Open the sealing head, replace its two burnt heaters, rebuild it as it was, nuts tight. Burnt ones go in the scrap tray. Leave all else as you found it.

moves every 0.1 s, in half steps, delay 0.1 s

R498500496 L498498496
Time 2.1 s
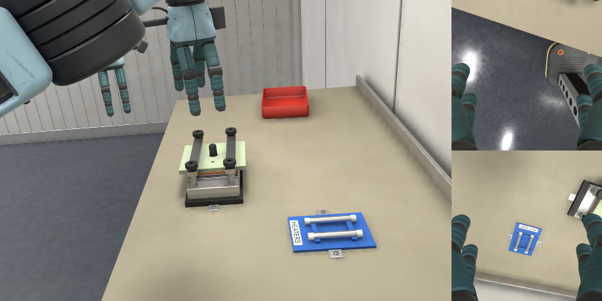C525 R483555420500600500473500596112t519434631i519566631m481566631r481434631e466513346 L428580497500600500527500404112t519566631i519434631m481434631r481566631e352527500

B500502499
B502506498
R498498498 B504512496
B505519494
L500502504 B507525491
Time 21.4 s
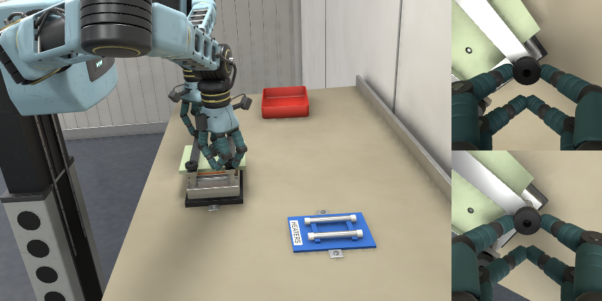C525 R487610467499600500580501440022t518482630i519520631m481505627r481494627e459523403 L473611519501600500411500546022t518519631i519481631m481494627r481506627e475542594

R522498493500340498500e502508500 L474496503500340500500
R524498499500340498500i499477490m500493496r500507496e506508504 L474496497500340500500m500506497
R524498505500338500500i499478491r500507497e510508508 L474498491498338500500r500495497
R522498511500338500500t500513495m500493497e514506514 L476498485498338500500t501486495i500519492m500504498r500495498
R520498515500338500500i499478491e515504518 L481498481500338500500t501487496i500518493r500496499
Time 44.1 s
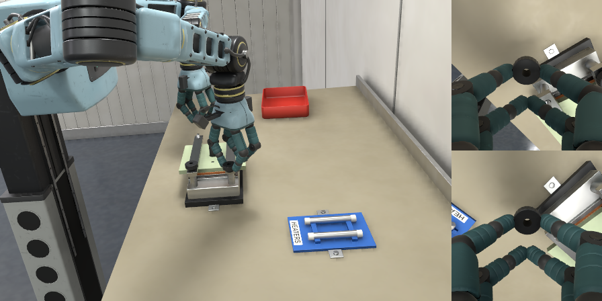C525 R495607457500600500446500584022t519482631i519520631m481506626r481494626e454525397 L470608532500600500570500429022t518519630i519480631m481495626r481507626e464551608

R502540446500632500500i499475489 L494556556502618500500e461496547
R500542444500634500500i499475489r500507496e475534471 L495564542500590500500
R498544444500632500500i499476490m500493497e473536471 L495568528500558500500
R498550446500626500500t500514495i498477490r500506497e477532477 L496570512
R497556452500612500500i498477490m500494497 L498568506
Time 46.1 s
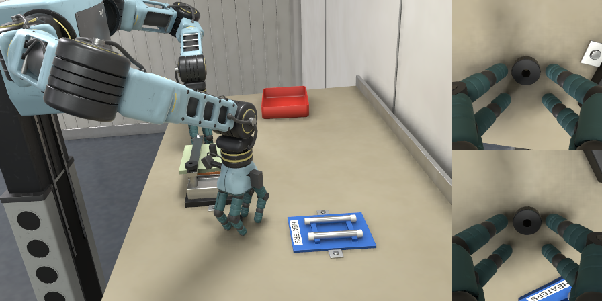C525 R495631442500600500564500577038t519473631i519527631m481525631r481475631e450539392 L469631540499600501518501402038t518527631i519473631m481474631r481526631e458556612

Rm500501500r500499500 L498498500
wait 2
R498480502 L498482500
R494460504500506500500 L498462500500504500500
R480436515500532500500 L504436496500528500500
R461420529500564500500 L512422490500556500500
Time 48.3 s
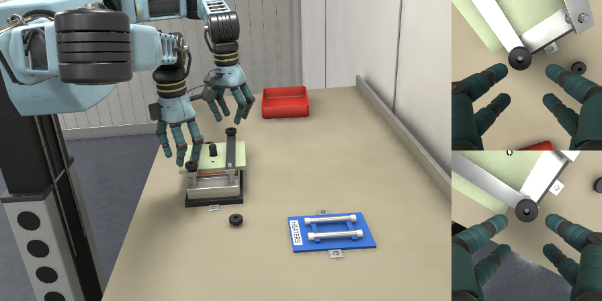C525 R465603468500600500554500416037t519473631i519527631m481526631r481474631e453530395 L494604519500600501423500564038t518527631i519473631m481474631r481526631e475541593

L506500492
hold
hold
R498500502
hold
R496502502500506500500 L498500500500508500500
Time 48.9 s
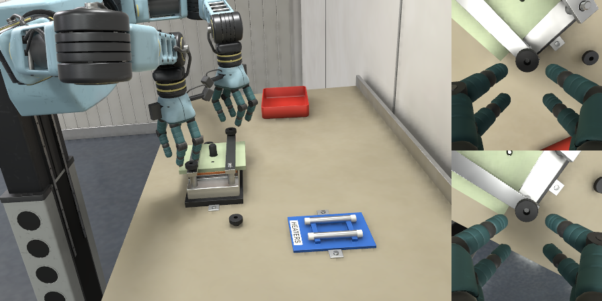C525 R465603469500600500554500416037t519473631i519527631m481526631r481474631e453529395 L495604518501600500430500572038t518527631i519473631m481474631r481526631e476541591

R496506504500518500500 L500504498500520500500
R496514506500536500500 L502512496500536500500
R496524510500552500500 L502524494500552500500
R496532510500552500500 L502532494500554500500
R496538508500540500500 L502536496500542500500
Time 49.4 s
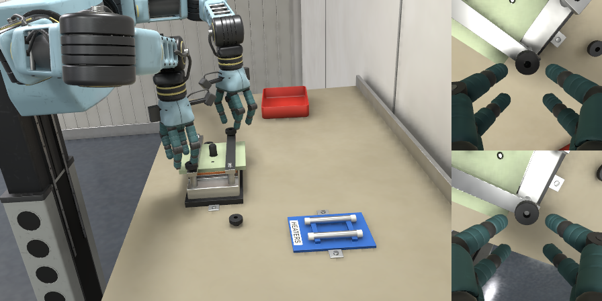C525 R465607470500600500533500406037t519473631i519527631m481526631r481474631e455531397 L496607517501600500450500587038t518527631i519473631m481474631r481526631e476542590

R496532504t500505500i500495500m500495500r500505500 L500532498498524500500t500494500i500506500m500504500r500495500
R496520502500510500500
Rt500505500i500494500 Lt500494500m500504500r500495500
Rt500505500i500494500m500495500r500505500 L496502500500502500500t500494500i500506500m500504500r500495500
Rt500505500i500495500m500495500r500505500 Lt500499500i500505500m500504501r500495500
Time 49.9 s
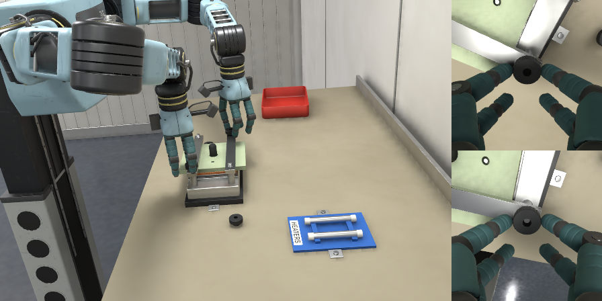C525 R464611470499600500523500403027t519478631i519522631m481522631r481478631e456534397 L496611517500600500459501591027t518521632i519478631m481477631r481522631e476544590

Rt500501500i500498499m500499500r500501500 L498500500i500501499m500504500
Rt500510496i500483493m500486494r500514494 Lt500497499i500503499m500501500r500499500
Rt500519491i500469484m500472486r500528486 Lt500486495i500518493m500515494r500485494
Rt500526486i500461476m500465478r500535478 Lt500476490i500532485m500528486r500472485
Rt500525487i500462477m500475484r500525484 Lt500471485i500540476m500535478r500465477
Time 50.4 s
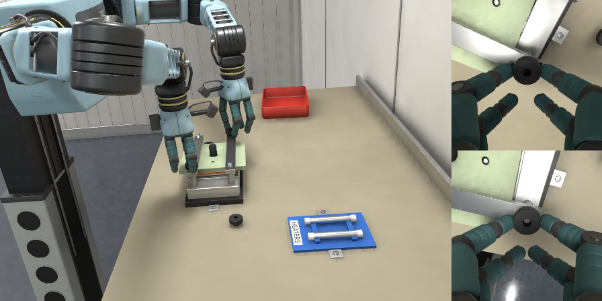C525 R464611470499600500523500403021t519482630i519519631m481505625r481495625e456534397 L496611517500600500460500592022t518519631i519480631m481491627r481507627e476544590

R500498496500474498500t500526488i500460477m500478486r500522486e498492500 L496498504500472500500t500473487i500539478m500524485r500476485
R504498488500426498500t500525488i500460476m500478486 L492498510500426500500t500475489i500536481m500518490r500482490
R508498484500382498500 L486498514500382500500t501477490i500534482m500516491r500484491
R515498482500356500500e488488490 L480498515500356500500t501478491i500533483m500515492r500485492
R518498485500344500500e492484494 L478498511500344500500t501479492i500531485m500513493r500487493e496504510
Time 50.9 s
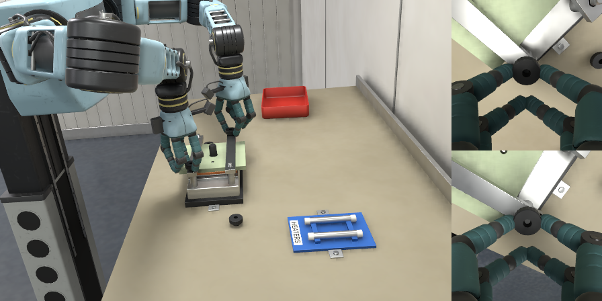C525 R466611468500600500568500426021t519482630i519519631m481505626r481495626e455532396 L494611518500600500420500560021t519518631i519481631m481494626r481504626e475545592

R522498489500340500500e496484498 L474498507500340500500t500481492i500529486m500512494r500489494
R524498495500338500500e502486502 L474498501500340500500t500481493i500527488m500510495r500490495
R526498501500338500500e508490508 L474498495500340500500t500483494i500526489m500509496r500492496
R524498507500338500500i500461477m500479486r500521486e512488510 L476498491500340500500i500525490m500508497r500493497
R524498513500338500500e516490514 L478498485500340500500t500484494i500523490m500507497r500494497
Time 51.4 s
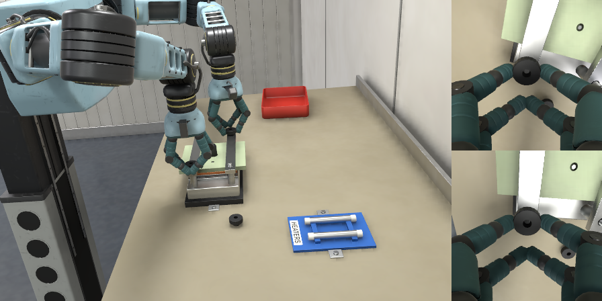C525 R470611466500600500596500527021t519482630i519519631m481505626r481495626e455530397 L489611519500600501410500456022t518519631i519481631m481493627r481505626e475547593

R520498517500338500500e519490523 L483498481500340500500i500522491m500506497r500495497
R515498522500338500500e521490523 L487498480500340500500t500486495i500521492m500504498r500496498
R509498526500338500500e523490527 L491498478500340500500t500487496i500520493m500503499r500497499
R505498528500338500500e521492523 L497500476500340500500i500519493
R499498528500338500500e521492527 L503500476500340500500m500502499r500497499
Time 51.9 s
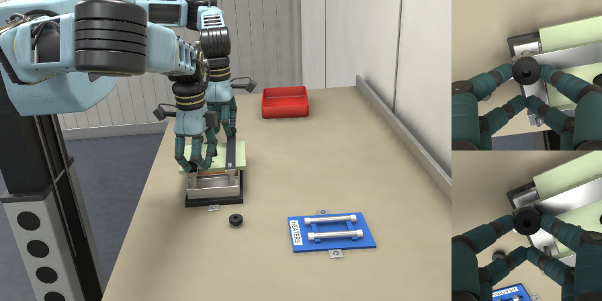C525 R474611470500600500518500598021t519482630i519519631m481505626r481495626e459528401 L487611514499600501499501400022t518519631i519480631m481493627r481506627e475550590

R493498528500338500500e519494525 L507500478500340498500t501488496i500518493r500498499
R487498526500338500500e517494525 L513498480500340498500t501489496i500517494m500500499r500499499
R481498523500338500500e513496518 L516498484500338498500t500490497i500515495m500499500r500501500
R477498519500338500500e511494518 L520500489500338500500
R474498515500338500500e508492512 L522500493500340500500t500489497i500517494m500502500r500499500
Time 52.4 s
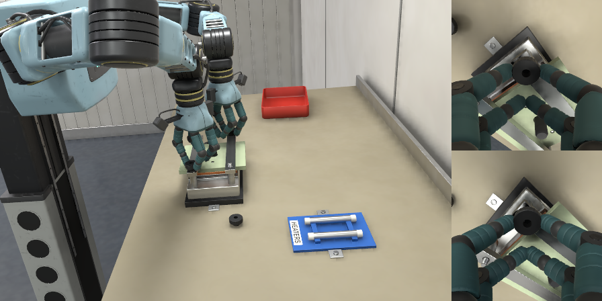C525 R472611475500600500420500559021t519482630i519519631m481505626r481495626e462527405 L489611510499600500589500454023t518519631i519480631m481492627r481507627e476553586

R472498509500338500500e504492508 L522500499500340500500t501488496i500519493m500503499r500497499
R470498503500338500500e500492502 L522500505500340500500m500504499
R470498497500340500500e496492498 L522498509500340500500t500489496i500518493m500502499r500498499
R472498491500340500500e492494492 L518498515500340500500t500490497i500516495m500500499r500499500
R476498485500340498500e488492490 L515498518500340500500t500491497i500515495m500499500r500501500
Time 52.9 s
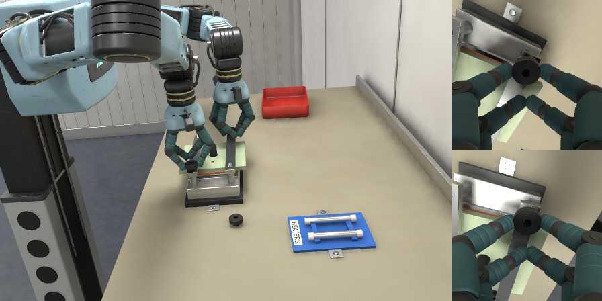C525 R467611475500600500411500454021t519482630i519519631m481505626r481495626e462525406 L494611511499600499581501559023t518519631i519480631m481492627r481506627e475557585

R481498481500338498500e486492488 L511500522500340500500m500498500
R485498482500366498500t500513495i500478491m500489494r500511494 L505500520500366500500t500495499i500508498m500500501
R490498488498412500500t500499500i500499500m500501500r500501500 L502500512500414500500t500499500i500501500m500501500r500499500
Rt500498500i500502500m500502500r500498500 L500500506502458500500t500502500i500498500m500499500r500501500
R498498498t500496500i500504500m500504500r500496500 Lt500504500i500496500m500496500r500504501
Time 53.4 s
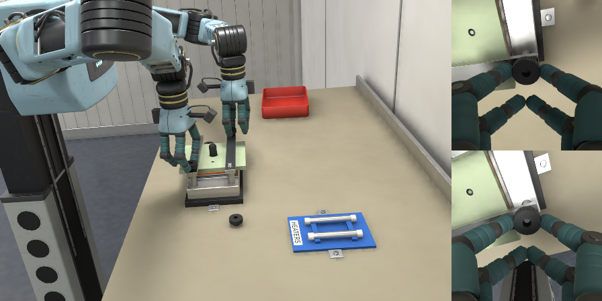C525 R465611473500600500472500404025t519480630i519521631m481507626r481494626e460524403 L496611514500600499513501599026t518520632i519478632m481491628r481507627e474559588

Rt500494500i500507500m500511502r500488502 Lt500508500i500492500m500488502r500513502
Rt500492501i500507500m500514504r500485504 Lt500508500m500486503r500515503
Rt500496501i500503500m500514504r500486504 Lt500504500i500497500m500488503r500514503
Rm500511503r500489503 Li500500499m500491502r500510502
hold
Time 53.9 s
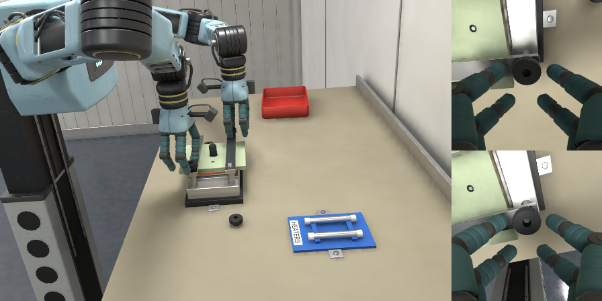C525 R465610472500600500474500403038t519473631i519527631m481522630r481478630e460524403 L496611514500600500512500599040t518528632i519472632m481477630r481523630e474559587

Rm500504501r500496501
R500500504500526500500 L496498496500526498500i500501500
R504500512500574500500m500502500 L494498490498572500500t500499499m500499500r500502500
R508500516500618500500r500499500e512506512 L490498484498618500500
R513500518500646500500m500501500e514506514 L487500482500644500500
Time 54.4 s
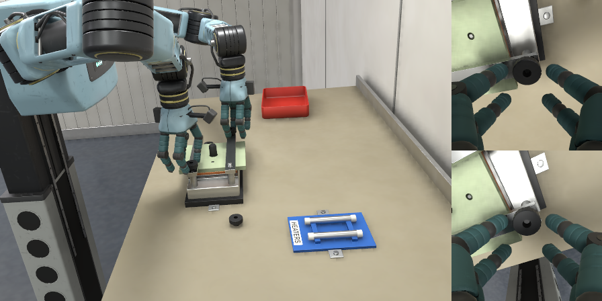C525 R465611473500600500454500411037t519473631i519527631m481526631r481475631e460524404 L496611513500600500532500595037t518527631i519473631m481474631r481526631e474559587

R518500517500656498500e512506510 L480500483500656500500
R520498513500660498500e510508510 L476498485500658500500
R520498507500660500500e504508502 L474498491500660500500
R522498501500660500500e502508502 L474498497500660500500
R522500497500660500500e498508494 L472498501500660500500
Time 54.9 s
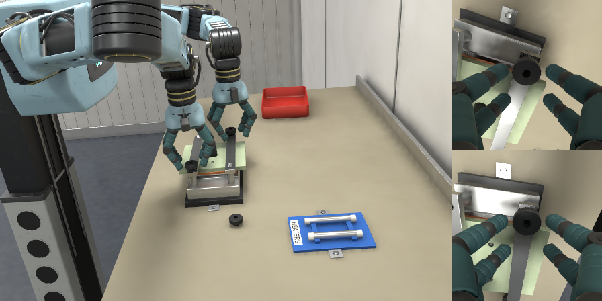C525 R470610476500600500400500509037t519473631i519527631m481526631r481474631e462526406 L492611510500600500600500506037t518526631i519474631m481474631r481527631e476555585

R522500491500662500500e494508490 L474500507500660500500
R518500487500662500500e492508488 L476500511500660500500
R515498480500662500500e487508480 L479500517500660500500
R509498478500660500500e485508480 L483498522500660500500
R503500476500660500500e483508479 L487498524500658500500
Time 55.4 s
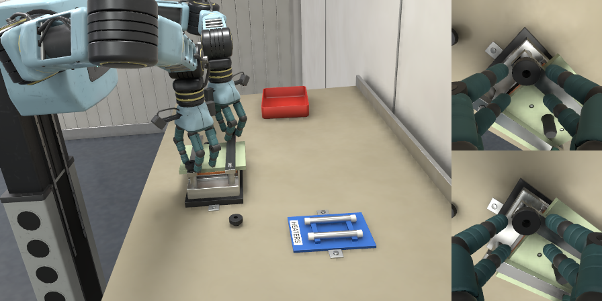C525 R474610473500600500464500593037t519473631i519527631m481526631r481474631e460527403 L488611512500600500550500414037t518526631i519474631m481474631r481527631e476551587

R499500476500660500500e481508477 L493498526500660500500
R493500476500660500500e481508479 L499500526500660500500
R489498478500660500500e479508475 L503500524500660502500
R483498479500660500500e481508481 L509498522500660500500
R478500483500662500500 L513498520500660500500
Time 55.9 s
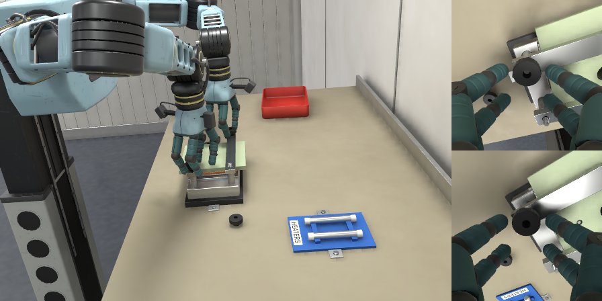C525 R473610468500600500568500574037t519473631i519527631m481526631r481474631e456529398 L488611517500600501445500416037t518526631i519474631m481474631r481527631e475548592

R476500489500662500500 L518500517500660500500
R474500495500662500500e490510490 L522498513500660500500
R472500499500660502500e494508494 L522500507500660500500
R474498505500660502500e500508500 L522500501500660500500
R476498509500660500500e504508502 L522498495500660500500
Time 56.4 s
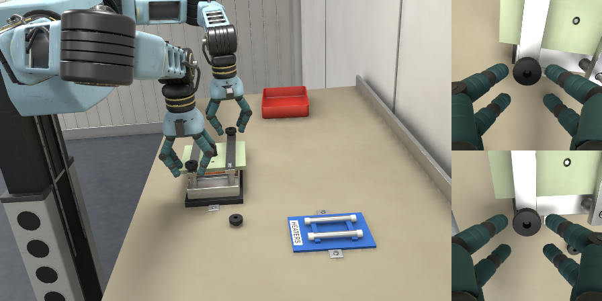C525 R468611467500600500598500483037t519473631i519527631m481526631r481474631e454530396 L491611519500600500400500500037t518526631i519474631m481474631r481527631e475546593

R478498515500662500500t500505500i500495500m500491500r500504500e510512510 L520498491500660500500t500491500i500505500m500505500r500490500
R479500519500662500500e514512512 L518498487500660500500
R485500520500634500500t500505500i500495500m500496500r500504500 L512500486500634500500t500496500i500505500r500496500
R492500514500588500500t500505500i500495500m500496500r500504500 L508498490500586498500t500501500i500505500m500504500r500496500
Rt500505500i500495500r500504500 Li500505500m500504500
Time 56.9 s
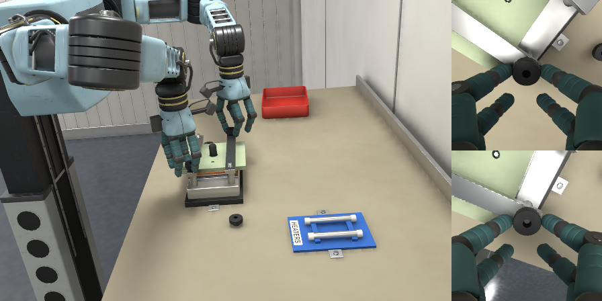C525 R465611470500600500530500404027t519479631i519522631m481520631r481478631e456533398 L496611517500600500454500589027t518521631i519478631m481479631r481520631e476544590

Ri500499500r500504500 L500500498t500499500i500502500m500501500r500499500
Rt500505498i500493498m500494498r500506498 L498500500500504500500t500488497i500516494m500515495r500485495
Rt500515494i500478491m500480491r500520492 Lt500480493i500528487m500525488r500474488
Rt500524489i500464481m500468482r500532483 Lt500485494i500523490m500520491r500480491
Rt500526487i500461477m500468480r500532481 Lt500483494i500526489m500513494r500487494
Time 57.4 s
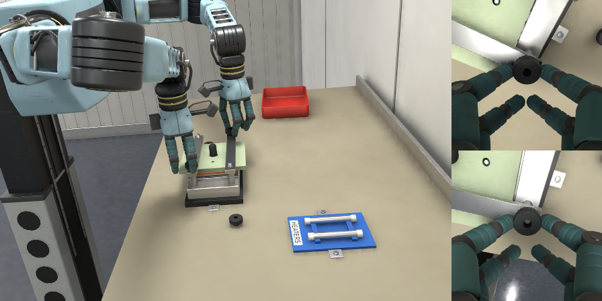C525 R465611470500600500523500403022t519482631i519520631m481508627r481490627e456533398 L496611517501600500460500591022t518519631i519481631m481493626r481505626e476543590

R498498498500492500500t500525488i500463479m500479487r500521487 L496498500500492500500t500486495i500523490m500508497r500492496
R500498492500450500500t500522490i500466482m500483490r500517490 L492498506500452500500t500487496i500521492m500506498r500494498
R504498486500402500500t500520492i500468485m500485492r500515492e490492492 L486498512500404500500t500486495i500523491m500508497r500493497
R511498482500366500500t500519492i500470486m500486493r500514493e488490490 L480498513500366500500t501485495i500524490m500509496r500491496
R515498482500348500500t500518493i500471487m500487494r500513494e490484492 L476498513500348500500t501483494i500526489m500511495r500489494
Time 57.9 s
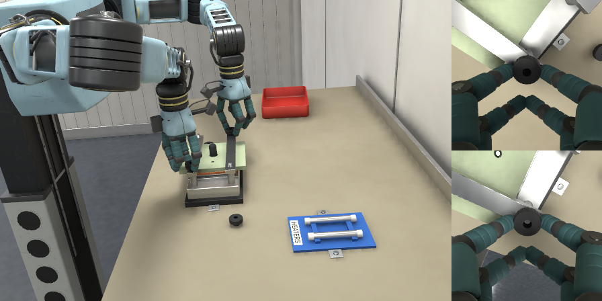C525 R465611469500600500551500414021t519482630i519520631m481504626r481494626e456533397 L495611518501600500435500576022t518519631i519481631m481493627r481505627e476544590

R518498487500342500500i500472487m500488494r500512494e494488496 L474498509500340500500t501482493i500527487m500512493r500487493
R522498491500340500500t500517494i500473488m500489494e498490498 L472498503500340500500i500527488m500512494r500488493
R524498497502338500500t500516494i500474489m500490495r500510495e502488502 L472498497500338500500t500483494i500526489m500511495r500489494
R524498503502338500500i500475489m500491495r500509495e508490508 L474498491500338500500i500525489m500510495
R524498509502338500500t500515495i500477491m500493496r500508496e514490516 L476498485500338500500
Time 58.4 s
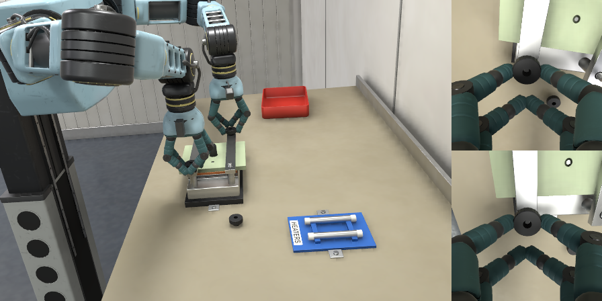C525 R470611467499600500599501517022t519482631i519520631m481504627r481493627e454530396 L490611519500600501406500467022t518519631i519481631m481494627r481505627e475546593

R522498513500340500500t500514495i500478491m500494497r500507497e517490519 L479498481500338500500t501484494i500524490r500490495
R517498519500340500500i500479492r500506497e521490523 L485498478500338498500m500509495r500491495
R513498522500338498500t500513495m500495497e521492523 L489498476500338498500t501485495i500523491m500508496
R507498526502338500500t500513496i500480493m500495498r500505498e521492525 L495498474500338498500r500492496
R503498528500338500500m500496498e521492523 L501498474500338498500t500486495i500523491
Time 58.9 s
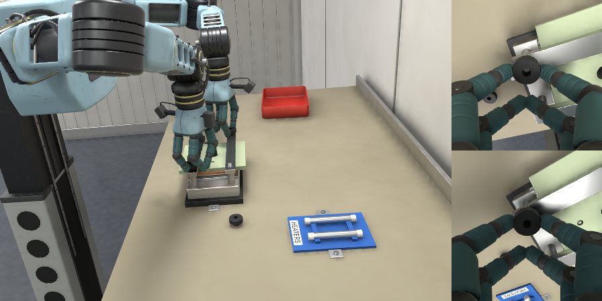C525 R474610470500600500528500596022t519481631i519520631m481505627r481493627e458528400 L486611515499600501487501401022t518519631i519480631m481493627r481505627e475549590

R497498528500340500500m500495498e519494523 L507498476500338498500
R491498528500340500500t500512496i500481493m500496498r500505498e519494525 L513498478500338498500t500487496i500521492m500506497r500494497
R485498524500338500500i500483494m500497499r500503499e515492520 L517498482500338500500t501488496m500505497
R481498521500338500500t500510496i500485494m500499499r500501499e513492520 L520498487500338498500i500520493m500505498r500495498
R475498517500338500500t500510497i500485495r500501500e510494514 L522500493500338498500t501489496i500519493m500504498r500496498
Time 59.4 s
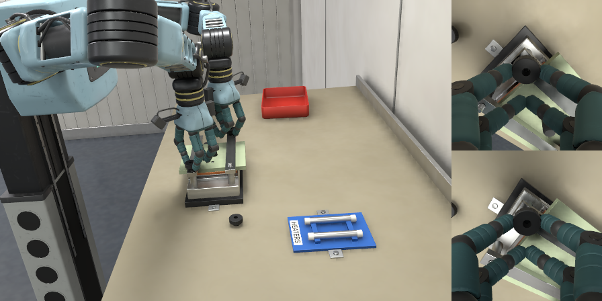C525 R473610474500600500434500576022t519481631i519520631m481505627r481492627e461527404 L488610511499600500576501436022t518519631i519480631m481493627r481505627e476552586

R474498511500340500500t500509497i500486495m500501500r500500499e504494506 L524498497500340498500
R472498505500340500500t500511497i500484494m500498499r500503499e500494502 L524498503500340500500i500518493
R472500501500340500500t500512496i500483493m500496498r500504498e498492500 L524498509500338500500r500496498
R472498495500338500500t500513496i500481493m500495498r500505498e494492496 L520498515500338498500i500519493
R474498489500338500500e490492490 L517498519500338498500
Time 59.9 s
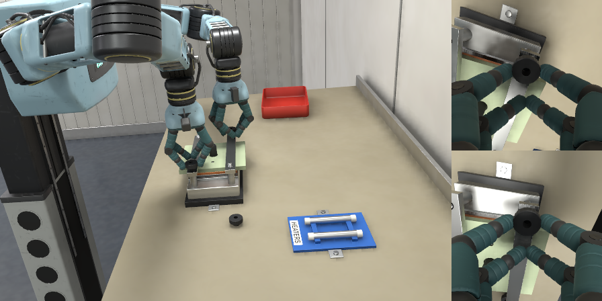C525 R468610475500600500407500464022t519481631i519520631m481505627r481492627e462525406 L494610510499600499587501549023t519519631i519480631m481493627r481506627e476556585

R478498483500338500500t500512496i500482493e486492486 L511500522500338500500
R483498481500348500500t500509497i500486495m500497499r500503499e485494482 L507500524500346500500t500491497i500515494m500504498
R486498486500390500500t500503499i500495499m500499500r500501500e488496488 L503500518500388500500t500497499i500505498m500501499r500499499
R492500492500436500500t500499500i500501500m500501500r500499500 L500498512502434500500t500501500i500499500m500499500r500501500
Rt500497500i500503500m500503500r500497500 Lt500503500i500497500m500497500r500503500
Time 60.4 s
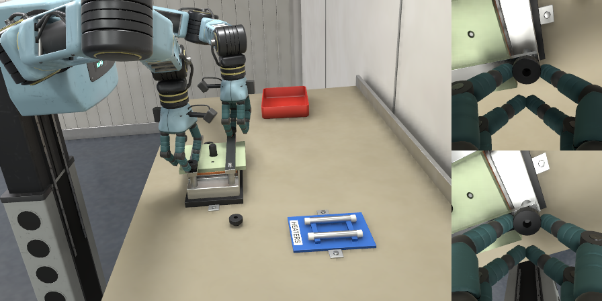C525 R465610473500600500470500404024t519480631i519521631m481506627r481492628e459524403 L496610514500600499516501599025t518520631i519479631m481492627r481506627e474559587

Rt500495500i500505500m500505500r500495500 Lt500505500i500495500m500495500r500505500
Rt500492499i500508499m500515502r500487502 Lt500508500i500492500m500487503r500515503
Rt500494500i500505500m500516503r500486503 L498500500t500506500i500495500m500486503r500516503
Rt500498500i500502500m500514503r500488503 Lt500502500i500498500m500487503r500514503
Rm500509502r500492502 Lr500509502
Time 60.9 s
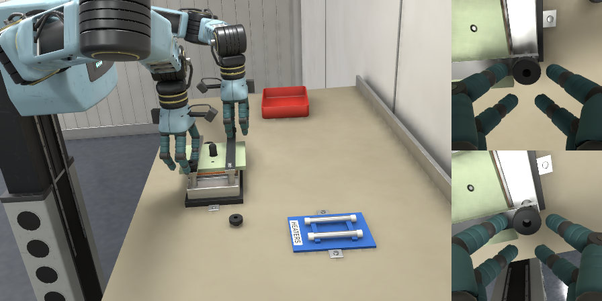C525 R465610472500600500474500403039t519473631i519527631m481521630r481478630e459524403 L496610514500600500511500599039t518528631i519472631m481479630r481521630e474559587

Lm500495501
R498498502500508498500m500503501 L498498500500508500500
R502498508500550498500r500498500 L494498494500550500500r500502500
R506498514500598500500 L492498486500598500500
R511500518500634500500m500501500e516506516 L489500482500634500500
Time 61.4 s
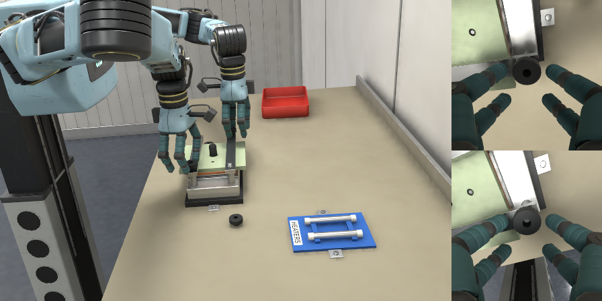C525 R465610473500600500454500411037t519474631i519527631m481526631r481474631e460524404 L496610513500600500532500595038t518527631i519473631m481474631r481526631e474558587

R515500518500652500500e516506516 L485500482500650500500
R518500515500658500500e512504512 L480500485500656500500
R520498511500660500500e508508506 L476498489498660500500
R522498503500660500500e504508504 L474498493498660500500
R524498499500662500500e500508498 L472498499500660500500
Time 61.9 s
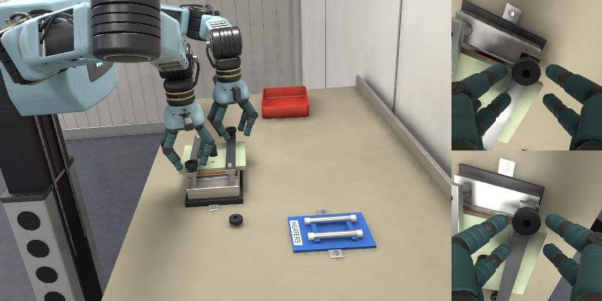C525 R469610476500600500400500498037t519474631i519527631m481526631r481473631e462526406 L492610510500600499598500517038t518527631i519473631m481474631r481527631e476555585

R522500493500662500500e496508492 L472500505500660500500
R520500489500662500500e494508492 L474498509500660500500
R515500482500660500500e490506488 L478498515500660500500
R511500480500660500500 L481498519500660500500
R507498476500660500500 L485500522500660500500
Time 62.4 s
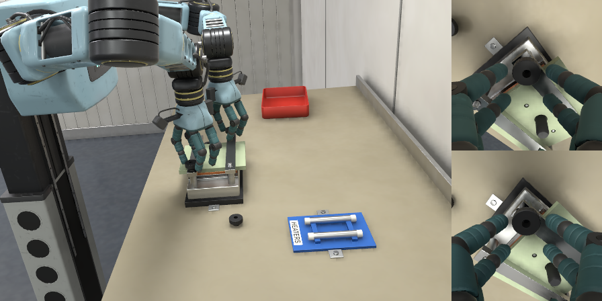C525 R473610474500600500444500583037t519474631i519527631m481526631r481473631e461527404 L488610511500600500568500427038t518527631i519473631m481474631r481527631e476552587

R503498476500660500500 L489500524500660500500
R497498476500660500500e481506477 L497498526500660500500
R491500476500662500500e481504481 L501498526500660500500
R485500480500662500500 L507498524500660500500
R481500481500662500500 L511500522500658500500
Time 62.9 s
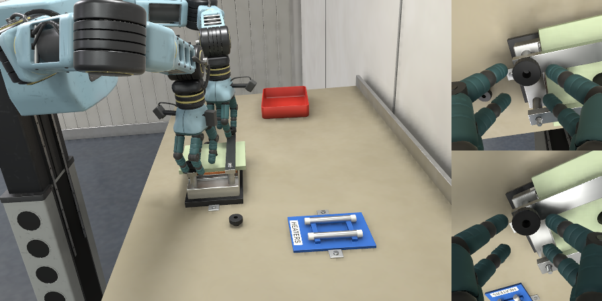C525 R473610468500600500559500580037t519474631i519527631m481526631r481473631e457528399 L487610517500600500455500411038t518527631i519473631m481474631r481527631e475548592

R476498487500660500500 L515500518500658500500
R474500491500660500500e488506488 L520500515500660500500
R474500497500660500500 L522498509500660500500
R474500501500660500500 L522498505500660500500
R474500507500662502500e502508502 L522500499500660500500
